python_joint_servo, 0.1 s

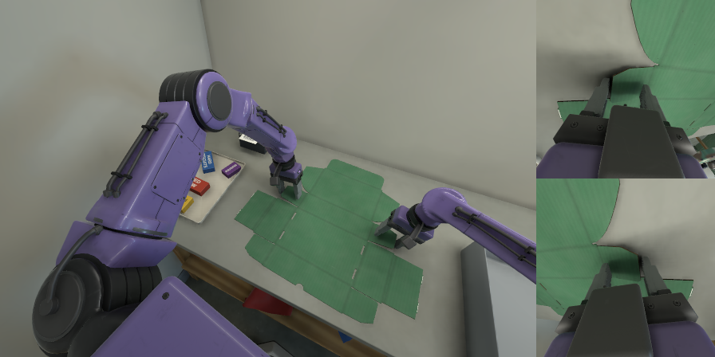R joints 89 19 66 66 -51 -69 57, 590 -69 22, -1 22 -98, 5 -97 -22, 56. L joints 116 17 9 78 8 -47 7, 572 263 22, 1 -23 -97, 5 -97 23, 56. Torso joints 748. Base. Head 34 49. Camera 115 44 662, 55 37 -75, 56 -83 0
right.servo_j([1.559, 0.336, 1.149, 1.160, -0.882, -1.210, 0.987])
right.gripper.move(0.056)
left.servo_j([2.033, 0.301, 0.153, 1.364, 0.143, -0.815, 0.119])
left.gripper.move(0.056)
torso.move(0.748)
base.move(0.000, 0.000, 0.000)
head.move(0.597, 0.849)

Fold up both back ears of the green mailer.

right.servo_j([1.567, 0.290, 1.153, 1.139, -0.893, -1.258, 1.047])
left.servo_j([2.057, 0.238, 0.134, 1.387, 0.135, -0.796, 0.167])
base.move(0.000, 0.000, -0.001)
head.move(0.595, 0.849)
